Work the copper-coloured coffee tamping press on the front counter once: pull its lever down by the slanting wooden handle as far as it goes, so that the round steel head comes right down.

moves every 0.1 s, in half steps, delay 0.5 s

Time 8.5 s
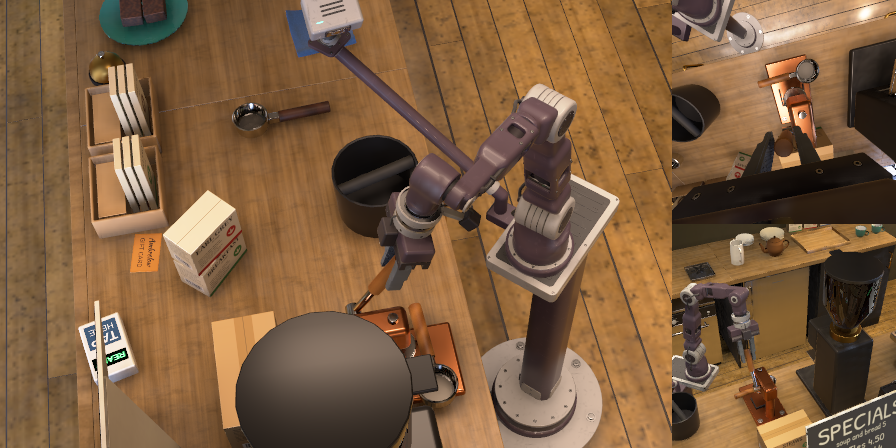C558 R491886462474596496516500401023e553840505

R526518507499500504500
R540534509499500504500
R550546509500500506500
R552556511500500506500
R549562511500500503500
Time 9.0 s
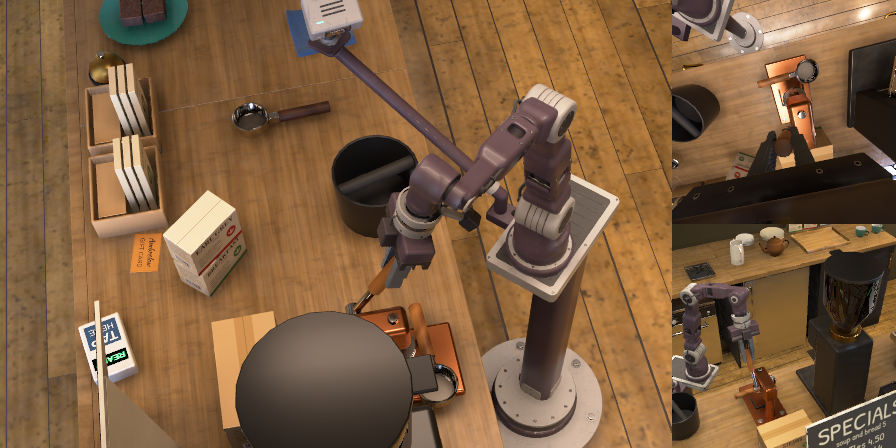C558 R491886462473596496516500401023e554840506

R540566509500498503500
R536570508500500503500
R529572507499500507500
R522574506499500507500
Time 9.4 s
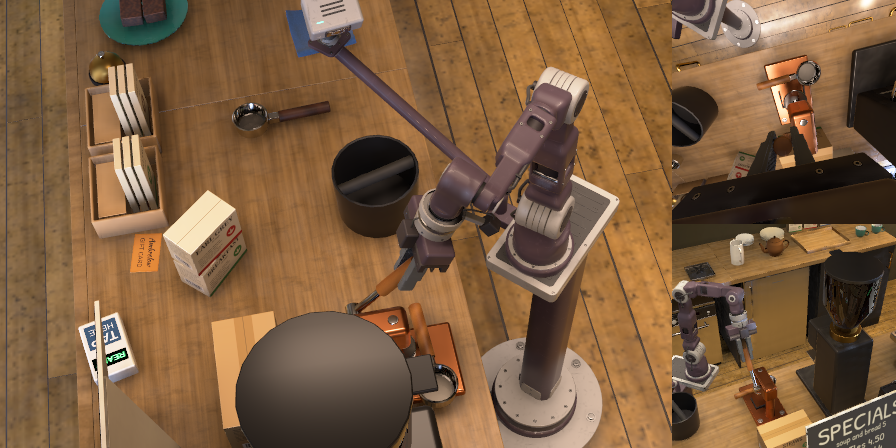C558 R498892463465593494516500401024e562840517

R513570503500500506500
R509564502500500503500
R503554503500500503500
R502544501500500503500
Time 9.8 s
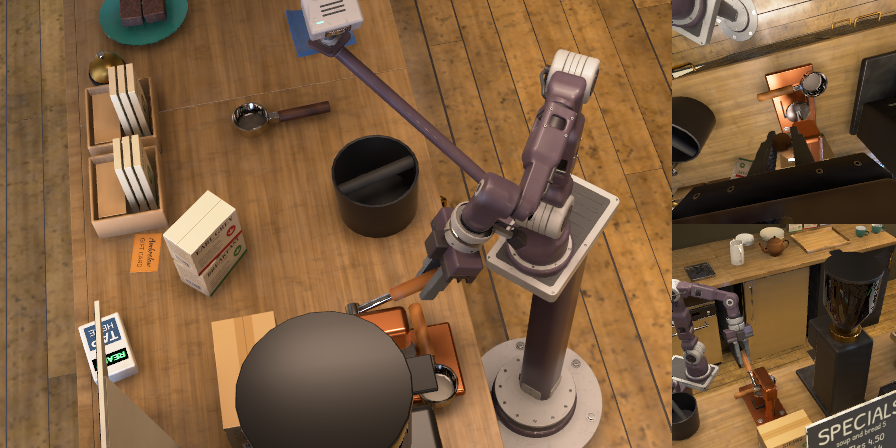C558 R506905464458591493516500401023e566840524

R499534502
R499524502
R502514501501500498500
hold
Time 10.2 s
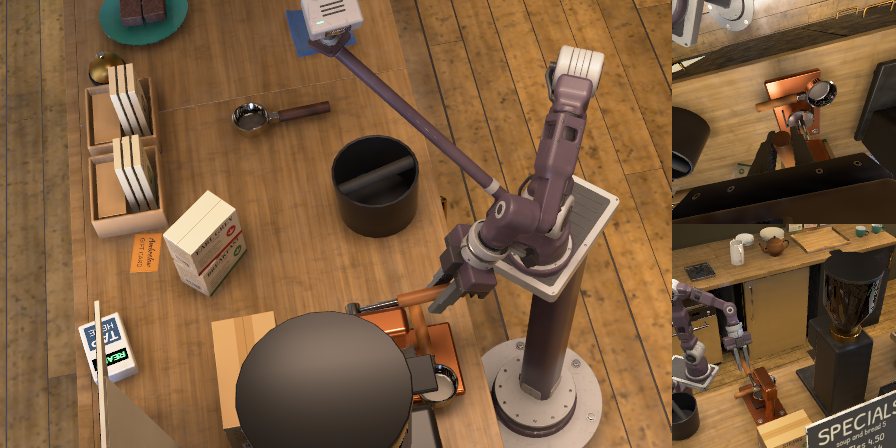C558 R508917465452587492516500401023e567840523

hold
hold
R502492501501500496500
R503468503501500493500
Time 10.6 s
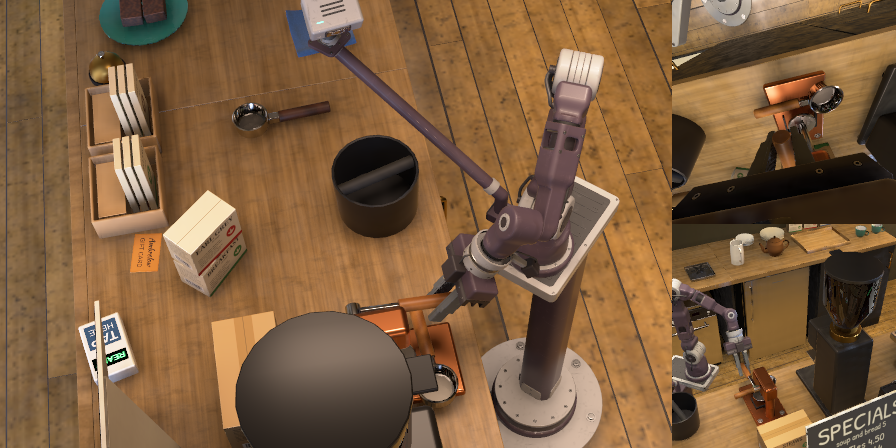C558 R508922465450586492516500401023e567840522

R502438501502500489500
R494420500502500489500
R483412498503500487500
R470412498502500489500
R457416494502500491500
R450424493501500490500
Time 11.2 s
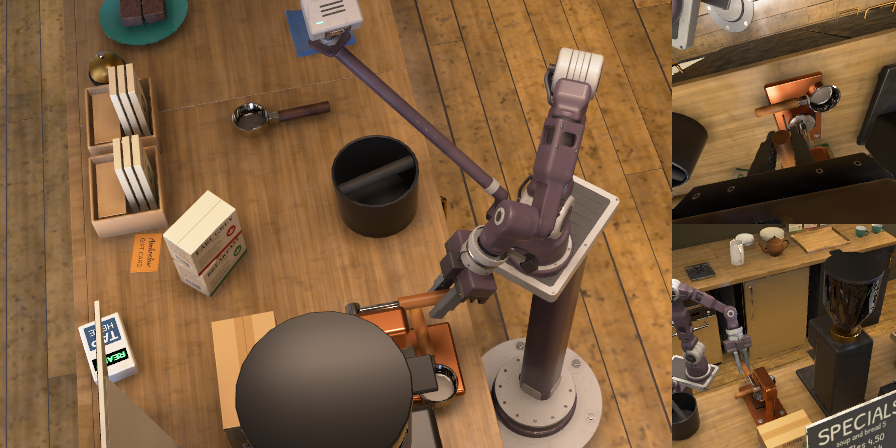C558 R508916465456589492516500401023e567840523

R446436492502500491500
R446448492502500494540
R457464494501500496540
R469478496500500500540
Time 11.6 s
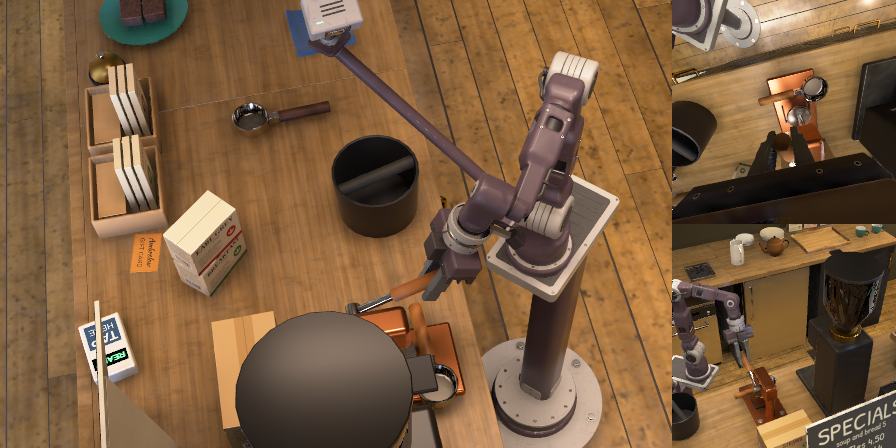C558 R504899464467594494516500401023e563840518

R483490498500500503540
R490494499499500504540
R497498500500500503519
R500498500499500502500
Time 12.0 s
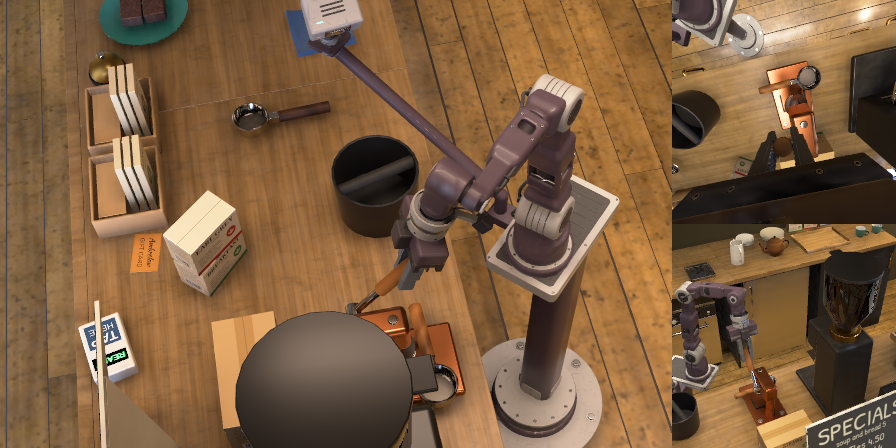C558 R494888463475597496516500401023e555840507

hold
hold
hold
hold
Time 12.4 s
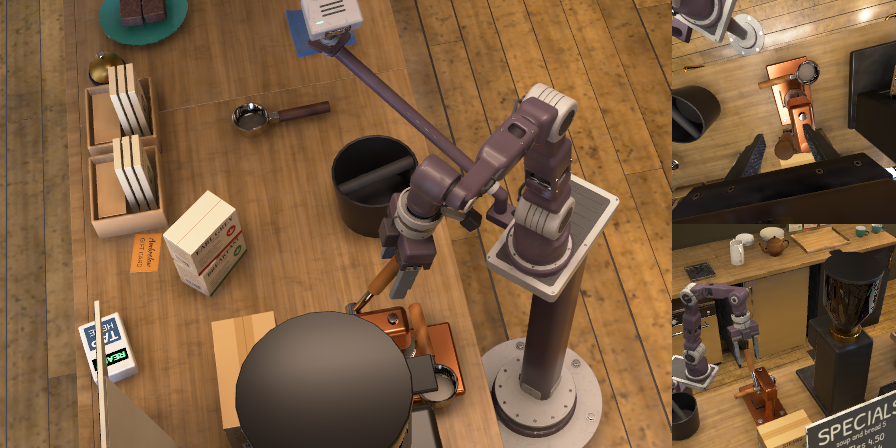C558 R492887462474597496516500401063e554840505

R519490503500500500540
R542476507500500500540
R567460511500500500523
R582452513
R586450514
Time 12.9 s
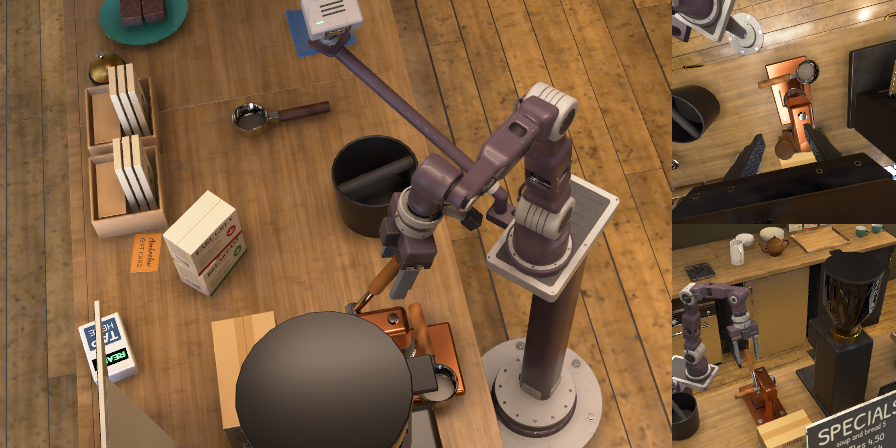C558 R492887462474596495516500401066e554840505

R582454513
R563464510
R542476507
R520488504
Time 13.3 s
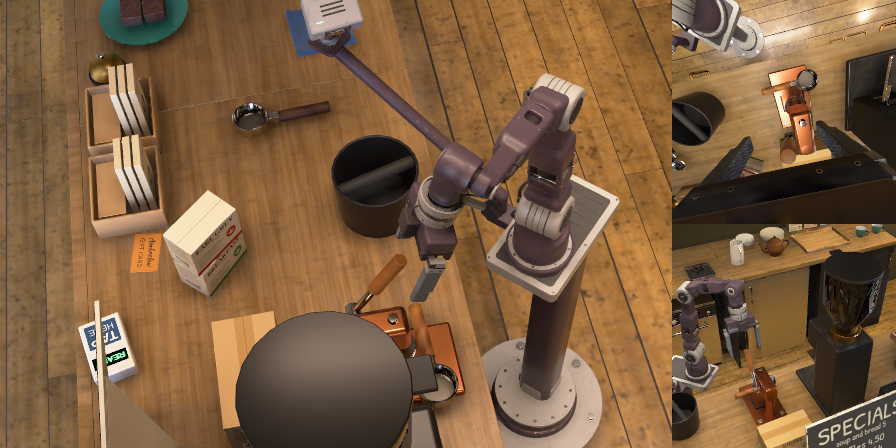C558 R504880464474596495516500401106e559840511

hold
R503500500
hold
hold
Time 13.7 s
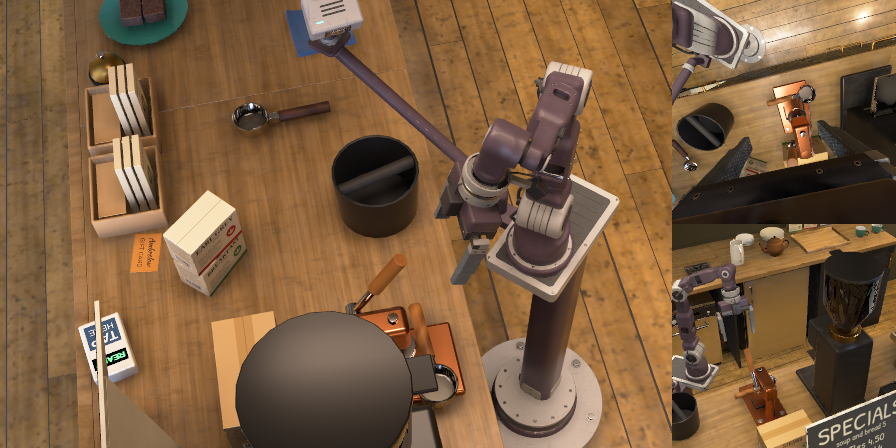C558 R516872466473596495516500401110e562840516

hold
hold
hold
hold
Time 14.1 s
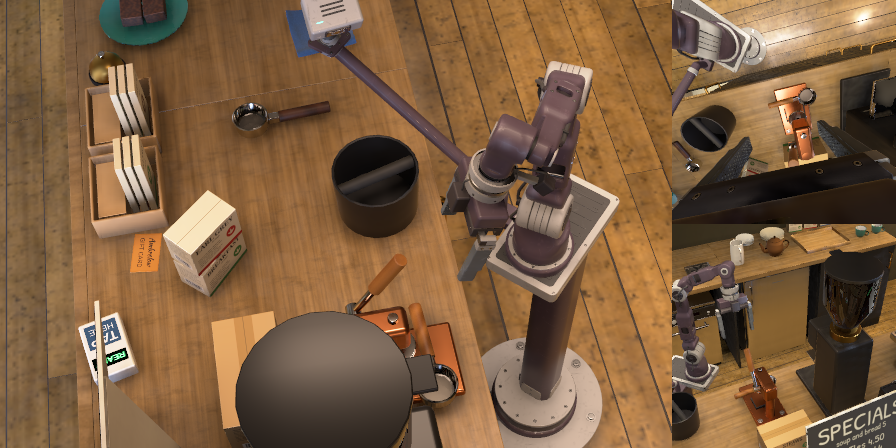C558 R518871467474596496516500401110e562840516

hold
hold
hold
hold
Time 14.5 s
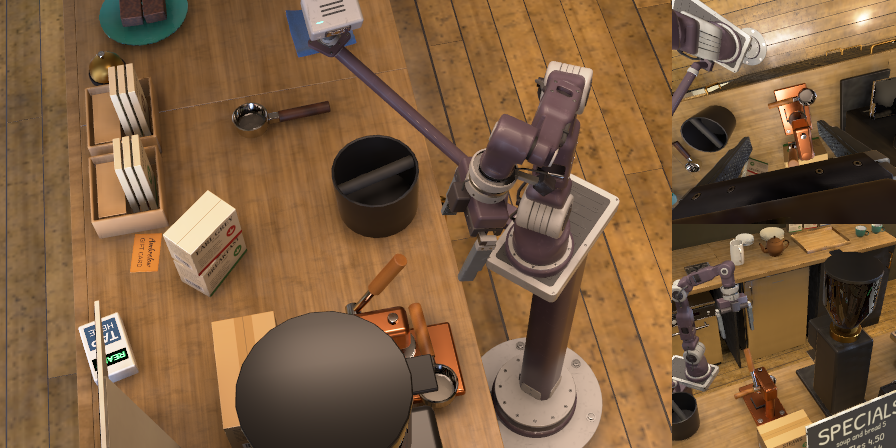C558 R518871467474596496516500401110e562840516

hold
hold
hold
hold
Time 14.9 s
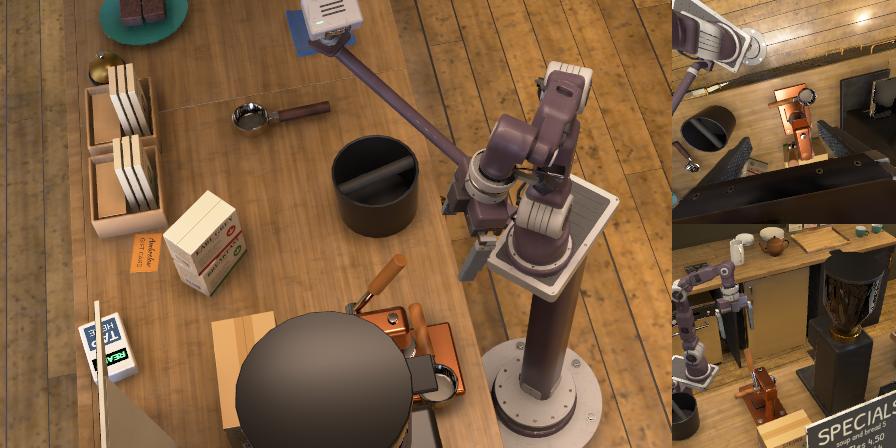C558 R518871467474596496516500401110e562840516

done
